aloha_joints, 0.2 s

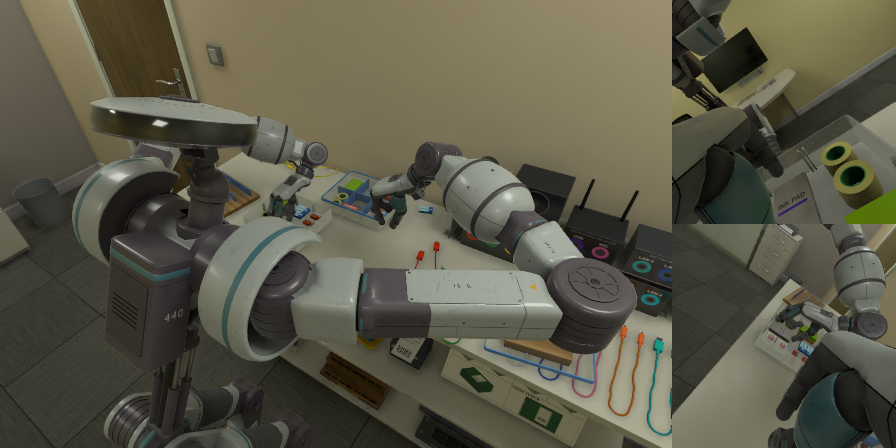R joints 119 65 -89 123 112 -60 -37, 551 -158 204, 1 0 -100, 0 100 0, 2, tips 21 42 153, 24 74 155, 9 54 93. L joints 118 44 -115 95 131 -104 -132, 535 246 41, -34 0 -94, 94 1 -34, 45, tips 21 -13 153, 22 -103 155, 9 -55 93. Torso joints 429. Base. Camera -226 -562 943, 61 46 -65, 57 -82 -5
[2.058, 0.760, -2.002, 1.655, 2.281, -1.818, -2.306, 0.38, 0.021, -0.013, 0.153, 0.022, -0.103, 0.155, 0.009, -0.055, 0.093, 2.077, 1.135, -1.553, 2.152, 1.962, -1.055, -0.650, 0.02, 0.021, 0.042, 0.153, 0.024, 0.074, 0.155, 0.009, 0.054, 0.093, 0.429, 0.000, 0.000, 0.000]

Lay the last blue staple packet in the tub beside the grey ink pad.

[2.058, 0.762, -2.002, 1.659, 2.280, -1.816, -2.304, 0.38, 0.021, -0.013, 0.153, 0.022, -0.103, 0.155, 0.009, -0.055, 0.093, 2.077, 1.135, -1.553, 2.152, 1.962, -1.055, -0.650, 0.02, 0.021, 0.041, 0.153, 0.024, 0.075, 0.155, 0.009, 0.054, 0.093, 0.429, 0.000, 0.000, 0.000]
